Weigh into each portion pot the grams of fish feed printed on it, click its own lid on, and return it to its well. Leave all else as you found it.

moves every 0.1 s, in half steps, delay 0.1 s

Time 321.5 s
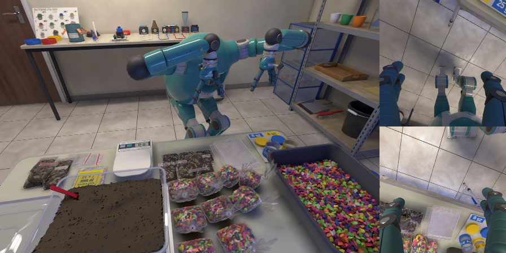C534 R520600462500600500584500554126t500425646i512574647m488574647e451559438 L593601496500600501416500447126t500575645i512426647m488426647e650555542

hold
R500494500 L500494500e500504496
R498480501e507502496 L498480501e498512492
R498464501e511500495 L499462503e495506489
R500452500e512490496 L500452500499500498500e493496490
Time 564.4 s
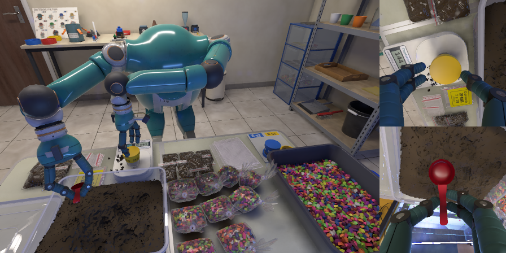C534 R431602332523592468585496552008t500487644i512513646m488513646e372579403 L446614389500600499490499400064t500542645i512460647m488460647e516557416

hold
hold
hold
hold
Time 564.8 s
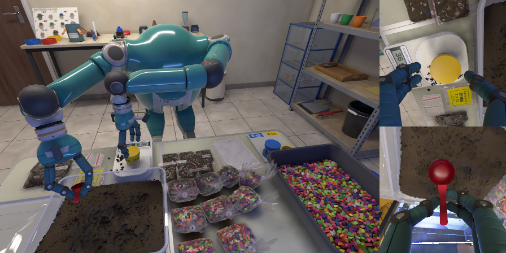C534 R431602332523592468585496552008t500487644i512513646m488513646e372579403 L446613389500600499490499400073t500545645i512456646m488456646e516557416

hold
L500502500
L500506500
L500512500
L500518500
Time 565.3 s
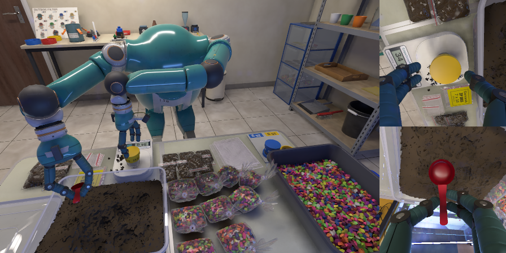C534 R431602332523592468585496552008t500487644i512513646m488513646e372579403 L446614389500600499490499400073t500545645i512456646m488456646e516557416

L500524500
L500520500
L500514500
L500508500
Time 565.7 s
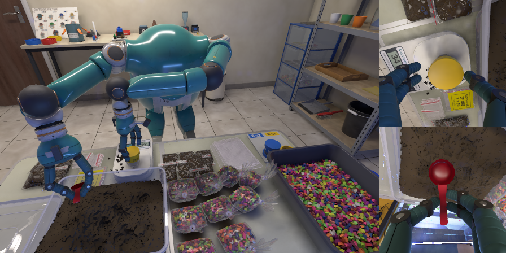C534 R431602332523592468585496552008t500487644i512513646m488513646e372579403 L446618389500600499490499400073t500545645i512456646m488456646e516559416

hold
hold
hold
L497500495t500491500i500509500m500509500
L497500490t500498500i500502500m500502500
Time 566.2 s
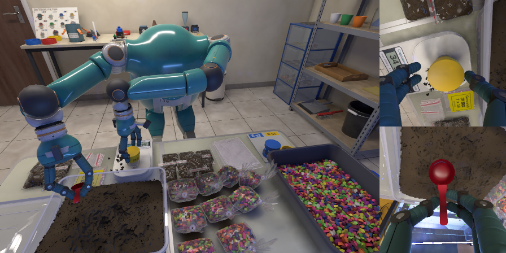C534 R431602332523592468585496552008t500487644i512513646m488513646e372579403 L446619389500600499490499400073t500545645i512456646m488456646e516560416

Lt500493500i500505500m500505500
Lt500495500i500505500m500505500
hold
Lt500495500i500505500m500505500
